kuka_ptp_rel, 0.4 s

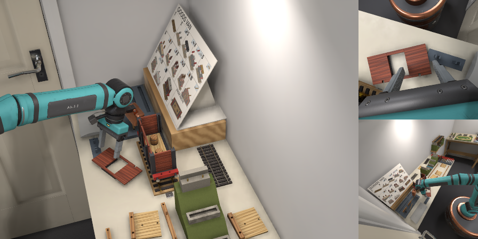R joints -11 13 97 -2 91 -6, 681 116 38, -33 -11 -94, -31 95 0, 73. Base. Camera 353 -1095 1243, 34 67 -66, 87 -48 -4

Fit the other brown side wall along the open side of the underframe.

PTP_REL {A1 -0.01, A2 0.24, A3 0.67, A4 0.00, A5 -0.91, A6 0.05}
